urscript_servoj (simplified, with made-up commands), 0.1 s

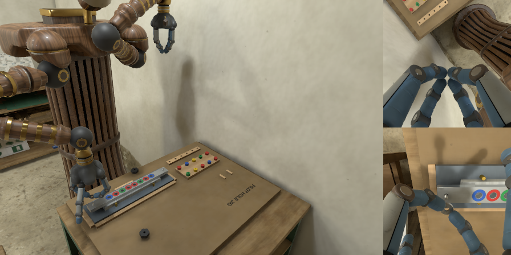R joints 80 94 -117 138 72 -69 27, 421 -365 124, 0 0 -100, 84 55 0, 16, tips 0 -18 162, 121 0 175, 0 18 162, -121 0 174. L joints -61 107 31 135 -148 -112 -6, 289 252 622, 0 0 -100, 0 -100 0, 10, tips 0 14 179, 14 0 178, 0 -15 179, -14 0 178. Torso joints 416. Base. Camera 1169 -782 867, -49 74 -46, 82 57 4
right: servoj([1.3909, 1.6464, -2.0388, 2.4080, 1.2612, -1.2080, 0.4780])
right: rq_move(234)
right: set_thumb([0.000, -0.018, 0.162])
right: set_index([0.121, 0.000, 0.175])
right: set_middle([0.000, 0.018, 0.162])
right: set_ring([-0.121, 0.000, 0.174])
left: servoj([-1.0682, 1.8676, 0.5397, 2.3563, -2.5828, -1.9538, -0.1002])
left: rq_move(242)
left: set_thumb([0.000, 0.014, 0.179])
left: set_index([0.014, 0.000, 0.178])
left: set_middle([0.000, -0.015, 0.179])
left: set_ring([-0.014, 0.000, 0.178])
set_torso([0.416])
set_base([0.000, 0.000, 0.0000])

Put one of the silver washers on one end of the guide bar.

right: servoj([1.3867, 1.6332, -2.0539, 2.3988, 1.2435, -1.2062, 0.4799])
right: rq_move(253)
right: set_thumb([0.000, -0.015, 0.160])
right: set_middle([0.000, 0.014, 0.160])
left: servoj([-1.0679, 1.8673, 0.5406, 2.3560, -2.5819, -1.9540, -0.0997])
left: set_index([0.015, 0.000, 0.179])
left: set_ring([-0.015, 0.000, 0.179])
set_base([0.000, 0.000, 0.0001])
